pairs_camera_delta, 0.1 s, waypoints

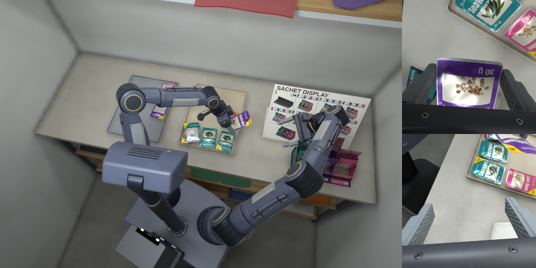R 350 0 1158, -68 29 67, -11 -95 29, 89. L 137 -45 1263, 46 46 76, -15 -80 58, 79. Base. Camera 1305, -5 -45 -89

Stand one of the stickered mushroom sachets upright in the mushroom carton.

R: position x=-23 y=-16 z=+1 rotation rx=-4.0 ry=-2.9 rz=+8.6 | L: position x=+24 y=+12 z=-15 rotation rx=+4.1 ry=+6.8 rz=+4.7 grip=-4 | base forward=+0 left=+1 turn_left=+0.0
